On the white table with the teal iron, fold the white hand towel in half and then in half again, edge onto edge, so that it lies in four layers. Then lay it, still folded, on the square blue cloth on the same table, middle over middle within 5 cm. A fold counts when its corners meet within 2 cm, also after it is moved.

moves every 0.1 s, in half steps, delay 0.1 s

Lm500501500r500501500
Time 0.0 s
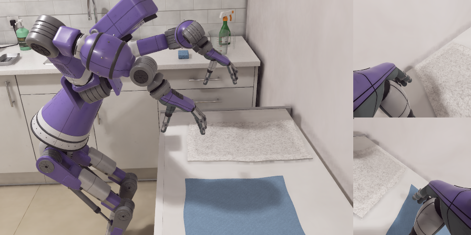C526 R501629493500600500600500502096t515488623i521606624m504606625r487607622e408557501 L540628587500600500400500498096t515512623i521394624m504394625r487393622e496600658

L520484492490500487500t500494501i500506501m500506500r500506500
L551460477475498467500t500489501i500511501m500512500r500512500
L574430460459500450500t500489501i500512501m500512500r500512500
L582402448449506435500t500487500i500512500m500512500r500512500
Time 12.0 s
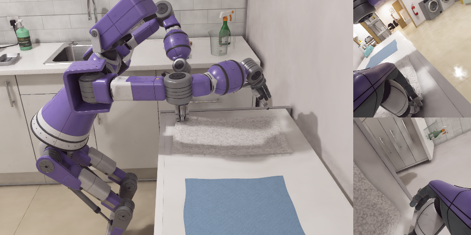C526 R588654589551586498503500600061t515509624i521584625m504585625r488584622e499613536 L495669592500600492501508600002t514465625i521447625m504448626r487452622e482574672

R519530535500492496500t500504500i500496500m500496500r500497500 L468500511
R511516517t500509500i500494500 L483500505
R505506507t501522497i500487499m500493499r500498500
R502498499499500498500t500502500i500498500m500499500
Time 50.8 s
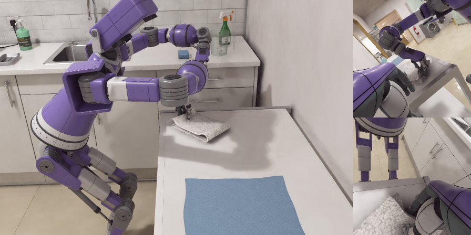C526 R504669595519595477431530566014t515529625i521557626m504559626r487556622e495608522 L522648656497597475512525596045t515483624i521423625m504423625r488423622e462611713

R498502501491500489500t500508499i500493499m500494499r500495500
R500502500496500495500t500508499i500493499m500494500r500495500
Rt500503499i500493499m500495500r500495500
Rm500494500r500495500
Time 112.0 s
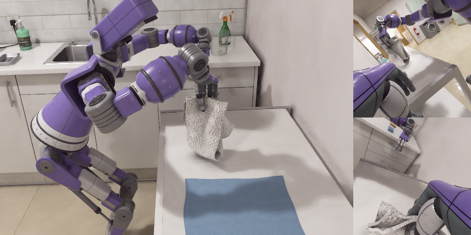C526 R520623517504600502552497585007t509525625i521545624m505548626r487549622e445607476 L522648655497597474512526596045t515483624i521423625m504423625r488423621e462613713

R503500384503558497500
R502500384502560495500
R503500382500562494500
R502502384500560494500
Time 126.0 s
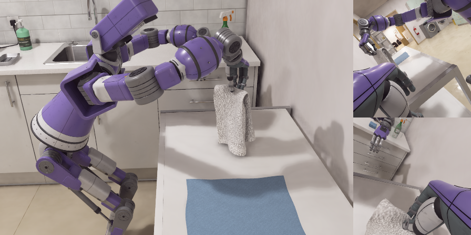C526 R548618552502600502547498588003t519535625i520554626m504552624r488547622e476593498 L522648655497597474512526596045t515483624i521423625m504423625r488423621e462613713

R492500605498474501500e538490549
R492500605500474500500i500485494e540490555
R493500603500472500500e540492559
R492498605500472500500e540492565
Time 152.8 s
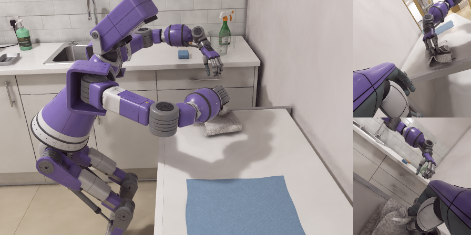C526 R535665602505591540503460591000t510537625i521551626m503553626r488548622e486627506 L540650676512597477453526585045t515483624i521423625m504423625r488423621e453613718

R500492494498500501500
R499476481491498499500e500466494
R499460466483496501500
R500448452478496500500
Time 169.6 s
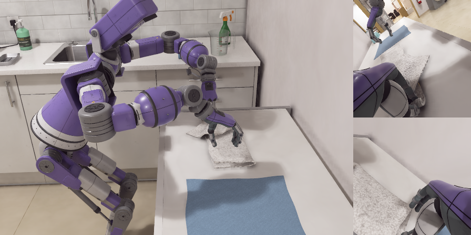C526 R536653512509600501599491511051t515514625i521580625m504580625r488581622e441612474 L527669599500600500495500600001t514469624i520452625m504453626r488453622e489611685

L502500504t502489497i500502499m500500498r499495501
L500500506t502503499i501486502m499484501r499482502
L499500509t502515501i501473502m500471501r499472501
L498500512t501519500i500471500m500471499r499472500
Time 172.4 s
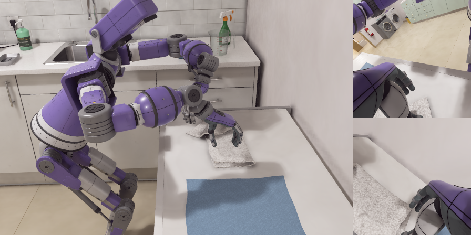C526 R536654512509600501599491511051t515514625i521580625m504580625r488581622e441613474 L510658569502600504557495582052t515487624i521420625m504420625r487420621e498608653

hold
hold
hold
R493520505501500502500r500499500 L502514499500502500500
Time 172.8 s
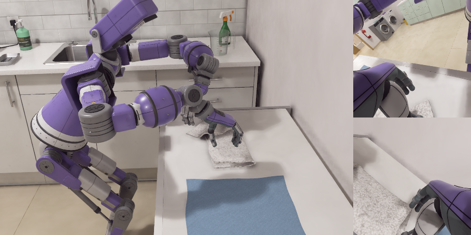C526 R536653512509600501599491511051t515514625i521580625m504580625r488581622e441613474 L510658569502600504558496582052t515487624i521420625m504420625r487420621e498608652

R487542510500500504500 L502530499500506500500
R482560514500498504500 L502542499500508500500
R483566516500498504500 L502546499499508498500
R488554512500498504500 L500540500499506498500
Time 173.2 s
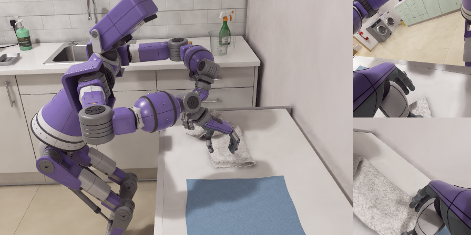C526 R533664515506600501599494511051t515514625i521580625m504580625r488580622e440615474 L510666568502600504561496579052t515487624i521420625m504420625r487420621e499613651

R492540508 L500532500500504500500
R497530503 L500528500
R498524501 L499524498
R500514500 L500516500
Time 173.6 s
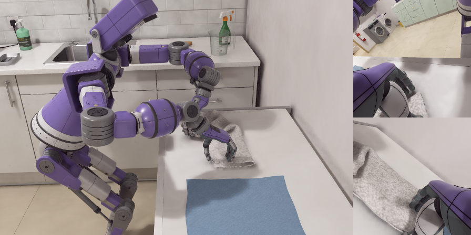C526 R532671516505600501599495512051t515514625i521580625m504580625r488580622e441616474 L510672568502600504563496578052t515487624i521420625m504420625r487420621e499616650

R500506500
hold
hold
R500508500 Lt500499500m501499500
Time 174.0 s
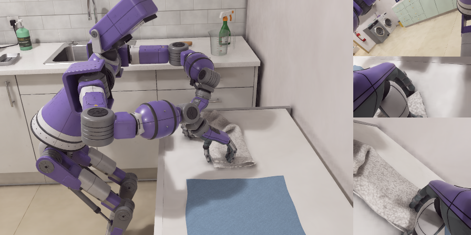C526 R532671516505600501599495512051t515514625i521580625m504580625r488580622e441616474 L510672568502600503563496578052t515487624i521420625m504420625r487420621e499617650

R500512500m499500501 L500502500
R500512500
Lt500499501
Rm500501501 Li501499501
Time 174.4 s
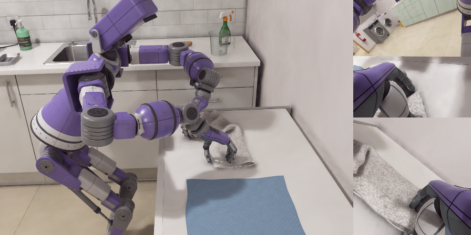C526 R532672516506600501599494512050t515514625i521579625m504579625r488580622e441616474 L510672568503600503563496578052t515487624i521420625m504419625r487420621e499617650

hold
Lt501499500
hold
R497508499t500503500i500498500m500498501r500497500 Lt500497499i500503499m499502500r500503500
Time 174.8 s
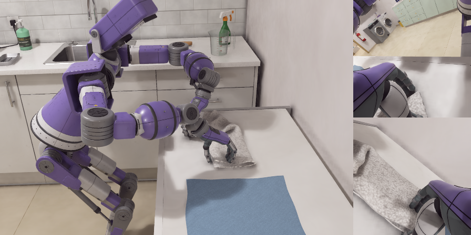C526 R532672516506600501599494512050t515514625i521579625m504579625r488580622e441616474 L510672568503600503563496578052t515487625i521420626m505419625r487420621e499617650

Rt500505500i500495500m500496501r500495500 L501506502t500495499i500506499m499505500r500505500
Rt500505500m500495500r500495500 Lt500495500
Rt500505500m500495500r500495500 L503504501t500495500i500505500m500505500r500505500
Rt500504500i500495500m500495500r500495500 Li500504500m500505500r500505500
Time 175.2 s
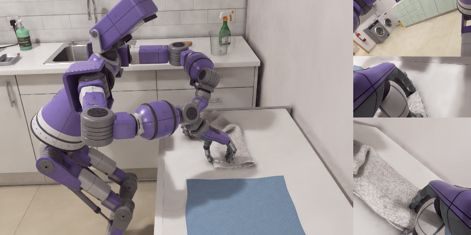C526 R532672516506600501599494512043t515518625i521576625m504576625r488575622e441616474 L510672568502600503563496578044t515483624i521425625m504424625r487425621e499617650

Rt500504500i500495500m500495500r500494500 Lt500496500i500504500r500505500
Rt500504500m500495500r500494500 L500504500t500496500i500505500m500505500r500505500
Rt500505500i500495500m500495500r500494500 Lt500495500m500505500r500504500
Rt500505500i500494500m500495500r500494500 Lt500495500i500504500r500505500
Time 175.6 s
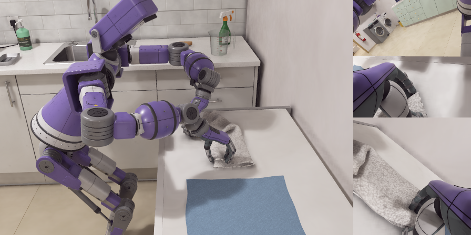C526 R532672516506600501599494512035t515523625i521574626m504573625r488568622e441616474 L510672568503600503563496578037t515482625i521429625m504430625r487431621e499617650

Rt500505500r500494500 Lt500494500i500505500m500505500r500504500
Rt500505499i500494499m500495500r500494500 Lt500494500m500505500r500504500
Rt500506499i500493499m500495500r500494500 Lt500493500i500505500m500505500r500505500
Rr500494500 Lt500493499i500505500m500505500
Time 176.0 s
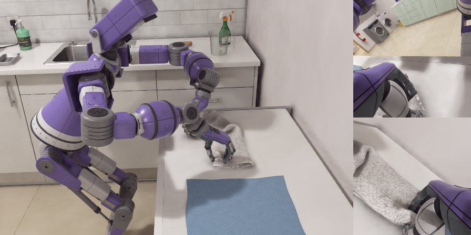C526 R532671516506600501599494512026t516528624i521570625m504569625r488561622e441616474 L510672568503600504563495578029t515478625i521434625m504435625r487436621e499616650

Rm500495500r500494500 Lt500492499i500505500m500505500r500505500
Rt499504500i500495500m500496500r500494499 Lt501492499i500505500m500505500r500505500
Rm500496500r500494499 Li500505500m500505500
Rt500504500i500495500m500496500r500494500 Lt501494500i500505500m500505500r500505500
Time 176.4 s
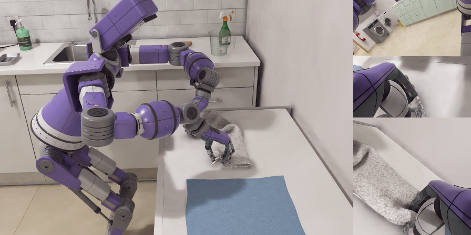C526 R532671516506600501599494512021t515530625i521567626m504565625r487554622e441616474 L510672568503600504563495578018t514473625i521439626m504441625r487442621e499616650

Rt500506500i500499500m500496501r500495500 Lt501494500i500506500m500505500r500505500
R497510499t500507500m500496501r500495500 Lt501494500i500506500m500506500r500505500
Rt500507499m501500500 Lt501498500i500506500m500506500r500505500
Rt500509499m500501500 Li500506499m500506499r500505500
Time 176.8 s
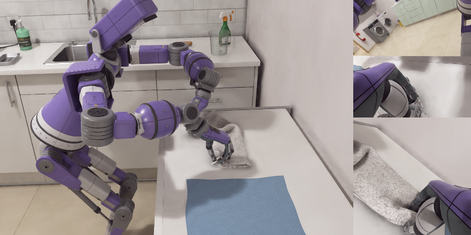C526 R532671516506600501599494512018t515532625i520567626m504563626r487548622e441616474 L510672568503600504563495578010t515471625i521446626m504447626r487448622e499616650

Rt500509499 Li500507499m500507499r500505500
Lt500496499m501503499
Rt501507498i500495499m500498500r500511500 Lt501489498i499504499
R499510498t502513495i500491498m500496499r500510500 Lt501483496i499507497m501503498
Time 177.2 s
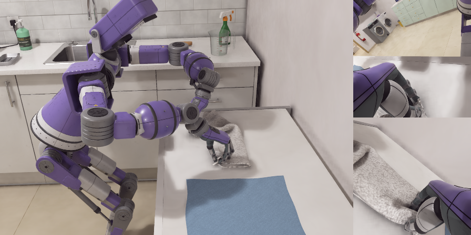C526 R532671516506600501599494512015t514535626i520567626m504565625r487549622e441616474 L510672568503600504563495578007t515472625i522450626m504450626r487452622e499616650

Rt502518493i500488497m500494499 Lt502479494i498509496m500505497
hold
hold
R499494498 L503488503
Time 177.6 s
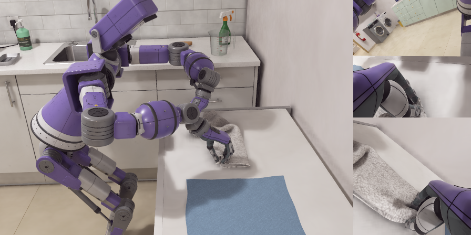C526 R532671516506600501599494512009t515538624i520564625m504562624r487557622e441616474 L510672568503600504563495578004t514469625i520451625m503450625r487453622e499616650

R501476497 L506472508
R504462498 L510458513i500508497
R504454500 L508454514
R505456502 L508458514
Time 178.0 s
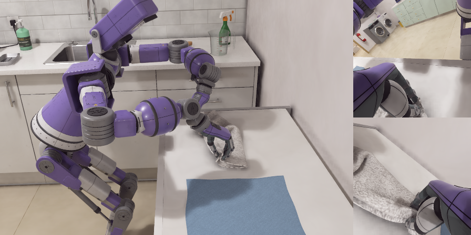C526 R533665516505600501599495512007t515540624i521563625m504560625r487557622e441615474 L512665571503600503563496578004t514469625i521451625m503450625r487453622e499613652

R504466500 L506466510
R504478498 L505478507
hold
hold
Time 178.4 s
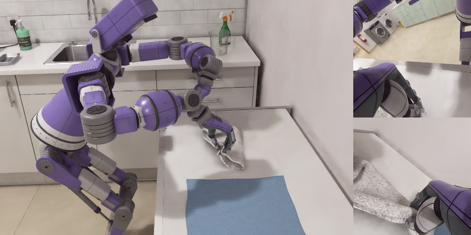C526 R533660516505600501599495512007t515540624i521563625m504560625r487557622e442614475 L513660572503600503563496578004t514469625i521451625m503450625r487453622e498610653

hold
hold
R494488502t502517494i500490498m501497499 L500486515500508500500t502478493i499509496m501507497
R488472503499500503500t503525489i500485495m501495498 L501472532502514499500t504469488i499514493m501509495
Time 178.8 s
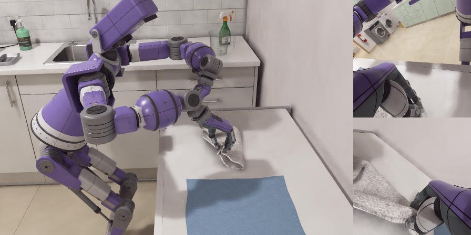C526 R533659516505600501599495512007t515540624i521564625m504560625r487557622e442614474 L513659573503600503564496577003t514469625i521451625m503450626r487453622e498610654

R483456505499502503500t503527488i499484495m501494498 L501456549501520497500t504468487i499515493m501510495
R481446506499502503500i499484494m500494497 L501446560501526497500t504468487i499516493m502510495
R479442507500502504500 L500440567502530499500
R477444507500502504500 L500440567502530499500t504468487i500517492m503510495
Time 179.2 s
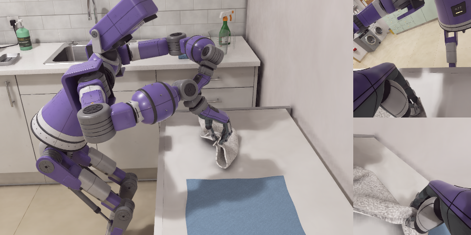C526 R529649517503600500599497511005t515541624i521563625m504560624r487557622e440612474 L513649585505600503576494564002t515468625i522452625m505450626r487452622e497606659

R476444510500502504500e499484503 L500440567502530499500t503467486m500512494r500501500
R474440511500504504500e499480503 L498438568502530499500
R472438512 L495438565503528497500i498517492
R469436515501504502500 L491438562504530494500m503511495
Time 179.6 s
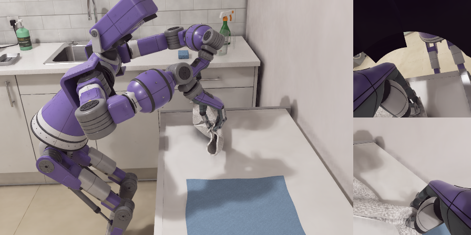C526 R524637519500600500600500508005t515541624i521563625m504560624r487557622e440609474 L513636598507600503588493547002t515468625i520451625m502451626r487453622e495600665

R466432518500504500500 L489434561505530491500i499518492
R465434519500506500500 L487436562505530491500e477448527
R465434521 L487434562502530490500t503466486e473442529
R464434522501504502500 L484434561502530490500e469440528
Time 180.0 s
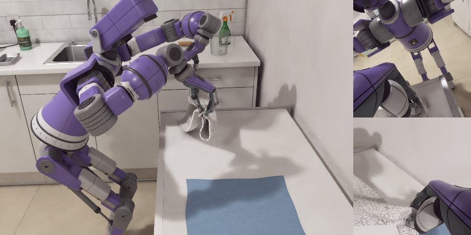C526 R517623523501600500600499505005t515541624i521563625m504560624r487557622e441606475 L511623611514599503595486527001t516468625i520452625m504452626r487453622e491590671

R465434521501504502500e518482508 L483434557505530491500e467446525
R466436518500506500500e524484510 L483436553505528491500e469452519
R471444514 L485442541502520495500e468452516
R476448510 L485448532501514497500e462444512
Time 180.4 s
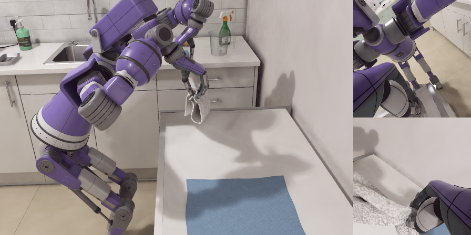C526 R510611527501600500600499502005t515541624i521563625m504560624r487557622e444602476 L507610622520598501598480508001t516468625i520452625m504452626r487453622e484580676

R479450507 L482452525502508499500e457436505
R481452506 L482454520502506499500e452436500
R483458505 L484458518502504499500e454442498
R486464502 L487464516500504500500e458450494
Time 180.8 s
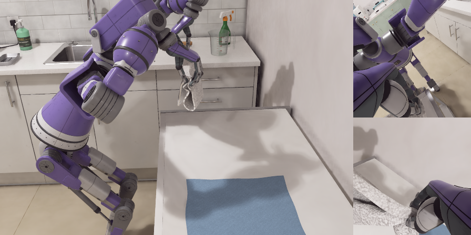C526 R506601528501600500600499502005t515542624i521563625m504560624r487557622e447598478 L504600626521598500598479503001t516468625i520452625m504451626r487453622e475567676

R491480499 L491480510e474470496
hold
L501502502503500501500
hold
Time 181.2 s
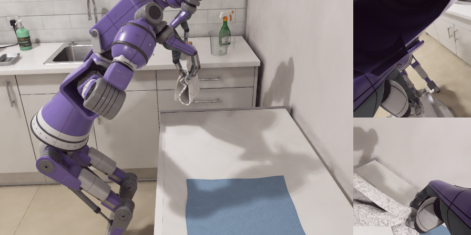C526 R504598529501600500600499502005t515542624i521563625m504560624r487557622e447597479 L503598627521598500598479502001t515468625i520452625m504451626r487453622e471563676

hold
hold
hold
hold
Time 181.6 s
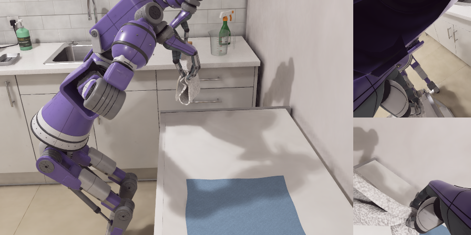C526 R504598529501600500600499502005t515542624i521563625m504560624r487557622e447596479 L503598627520598500598480501001t515468625i520452625m504451626r487453622e471563675

hold
hold
hold
hold
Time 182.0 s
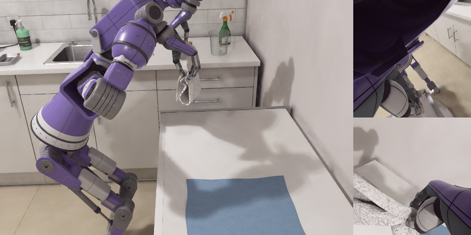C526 R504598529501600500600499502005t515542624i521563625m504560624r487557622e447596479 L503598627520598500598480501001t515468625i520452625m504451626r487453622e471563675

hold
hold
hold
hold
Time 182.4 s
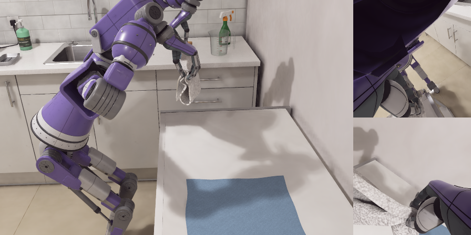C526 R504598529501600500600499502005t515542624i521563625m504560624r487557622e447596479 L503598627520598500598480501001t515468625i520452625m504451626r487453622e471563675

hold
hold
hold
hold
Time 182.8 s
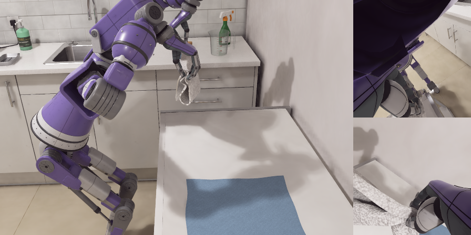C526 R504598529501600500600499502005t515542624i521563625m504560624r487557622e447596479 L503598627520598500598480501001t515468625i520452625m504451626r487453622e471563675

hold
hold
hold
R511520495 L514516503501498497500e512514504
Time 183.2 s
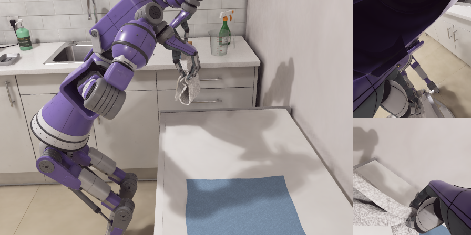C526 R504598529501600500600499502005t515542624i521563625m504560624r487557622e447596479 L503598627520598500598480501001t515468625i520452625m504451626r487453622e471563675

R520540496499502498500t503523489i499486495m500495498 L528532504502498495500t503468488i499515493m501510495e523528508
R529558497498502494500t503521491i499487496 L542550502501500493500t502471489i499514494m501509495
R533570497499500492500t503519492m500496499 L548560501501500491500t502472490i499513494
R538576497499500492500t503518493i499488497 L553566502500498489500t502473490m503508495
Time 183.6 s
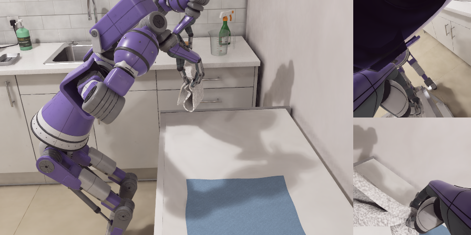C526 R509608529504600499600496502005t515542624i521563625m504561624r487557622e446601477 L510606627525597500597475501001t515468626i522452625m502451627r487453622e476569676

R538576497500500494500t502517493i499488497 L553564502502498488500t502473491i498512495
R538576497500500494500 L553564502502498488500t501474491
R538576497499500492500i499488496 L551564503500500489500
R540576496498502490500r500499500 L551566503501500491500t501475491i496511495
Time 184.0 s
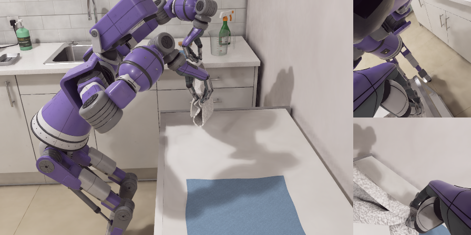C526 R517623529509600499600491502006t515542624i521564626m504561625r487557622e444607476 L520618627532595500595468501002t516469626i524453625m505450627r487453622e481574675

R544572497499502492500t502516493 L548564501
R547572498499500492500t502516494 L548562501500498496500
R549570497499500492500 L548562500500498496500t502475492m499508496
R549568499498500490500 L546560500e519526483
